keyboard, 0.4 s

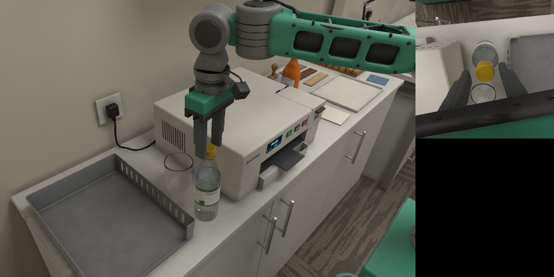R 18 430 565, 1 100 0, -59 0 -81, 48. Camera 652, 2 59 81, 100 -4 0

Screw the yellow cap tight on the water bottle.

> x45
